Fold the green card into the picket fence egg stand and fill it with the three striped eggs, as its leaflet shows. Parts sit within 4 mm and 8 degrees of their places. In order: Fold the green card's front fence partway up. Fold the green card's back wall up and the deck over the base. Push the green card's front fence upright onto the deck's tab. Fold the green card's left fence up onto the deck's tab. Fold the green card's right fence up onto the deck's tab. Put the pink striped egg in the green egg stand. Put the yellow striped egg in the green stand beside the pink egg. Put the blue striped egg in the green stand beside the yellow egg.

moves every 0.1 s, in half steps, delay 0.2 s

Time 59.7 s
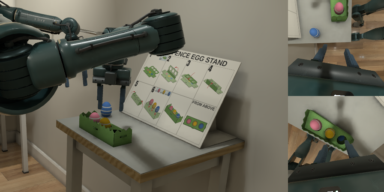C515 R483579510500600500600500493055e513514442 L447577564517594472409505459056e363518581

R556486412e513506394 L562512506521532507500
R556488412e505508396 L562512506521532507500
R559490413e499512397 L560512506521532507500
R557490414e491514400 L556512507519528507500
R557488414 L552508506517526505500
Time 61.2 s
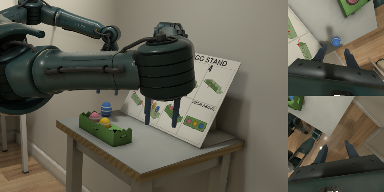C515 R517571457500600500600500493055e511523383 L474582566500600500400500507056e400514574

L501538496
L499552496500500500495
L500550498
L498542500
L500530500
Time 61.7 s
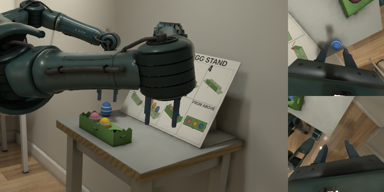C515 R517571457500600500600500493055e511523383 L474590566500600500400500507047e401517574

L500518500
hold
L500504500500500500497
L500500500500500500495
L500500500500500500495
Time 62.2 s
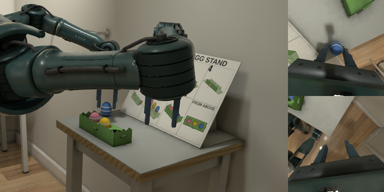C515 R516571457500600500600500493055e511523383 L474595566500600500400500507047e402520575

L500500500500500500495
L500500500500500500495
hold
L500500500500500500495
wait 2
L501476496
L503450491
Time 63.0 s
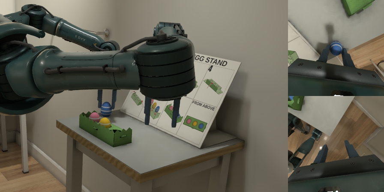C515 R516571457500600500600500493055e511523383 L474596566500600500400500507039e402520575

L507426479e500460490
L510422464e505454483
L516440439
L520466416
R500500500 L522486401
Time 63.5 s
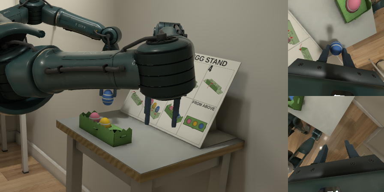C515 R516571457500600500600500493055e511523383 L475581560500600500400500507039e402513573

L524496399
L524500399
L524500399
L522500399e553488453
L522500399
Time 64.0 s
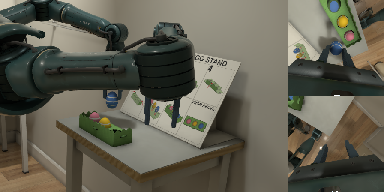C515 R516571457500600500600500493055e511523383 L481578535500600500400500507039e412509565

L523504407
L520508416
L516510437
L509512458
L505510481
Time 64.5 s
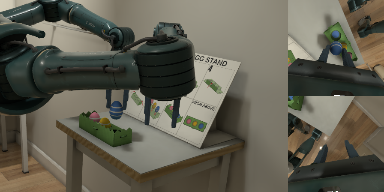C515 R516571457500600500600500493055e511523383 L486579511499600500400499507039e425508553

L501504494
hold
hold
hold
L499518496
L499538494
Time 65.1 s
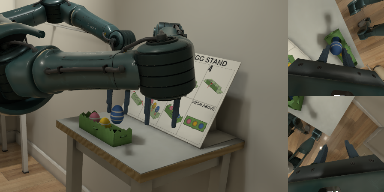C515 R516571457500600500600500493055e511523383 L487581507500600499400500507039e428509550

L497550494
L498548498
L498542498
L500532500
L500522500
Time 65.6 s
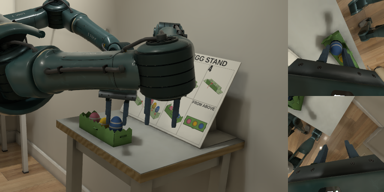C515 R516571457500600500600500493055e511523383 L487591506500600499400500507039e430513550

L500514500
L500508500
hold
hold
hold
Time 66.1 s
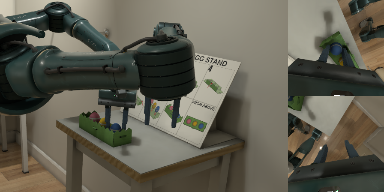C515 R516571457500600500600500493055e511523383 L487595506500600499400500507039e431516550

L500500500502500500510
L500500500502500500509
L500500500500500500500
hold
L500484500e497484496
L500458500
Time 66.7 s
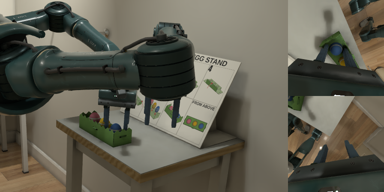C515 R516571457500600500600500493055e511523383 L487595506500600500400500507048e431516549

L491436508500500500503
L472428525
L449436545500500500505
L431452560
L420468568
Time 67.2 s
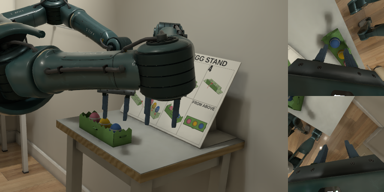C515 R516571457500600500600500493055e511523383 L484584508500600500400500507051e427509552

L415480573
L413484573e404488557
L415486573e401492549
L415486573e396498544
L415488573e391506540
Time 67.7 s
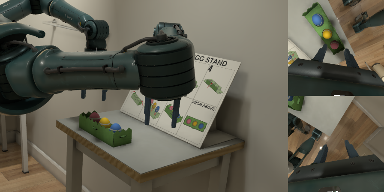C515 R516571457500600500600500493055e511523383 L464575525501600500400501507056e404503567

L416488571e392512532
L420488568e394518524
L431490558e407518515
L449492545498500502500
L468494528
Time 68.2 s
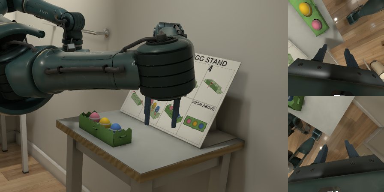C515 R516571457500600500600500493055e511523383 L443572544501600500400501507056e376505577

L486498512
hold
hold
hold
L500500500
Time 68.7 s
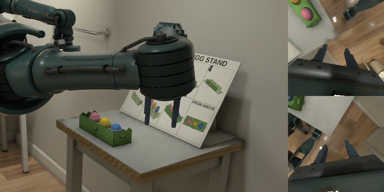C515 R516571457500600500600500493055e511523383 L435571551500600499400500507056e366508578

hold
hold
hold
hold
hold
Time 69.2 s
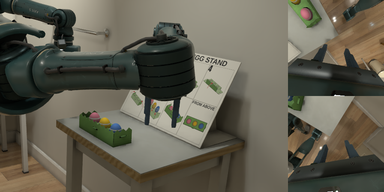C515 R516571457500600500600500493055e511523383 L435571551500600500400500507056e366508578

hold
hold
hold
hold
hold
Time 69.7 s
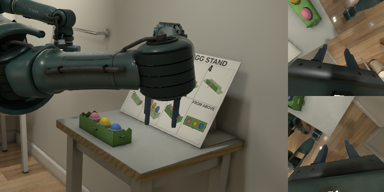C515 R516571457500600500600500493055e511523383 L435571551500600500400500507056e366508578

done
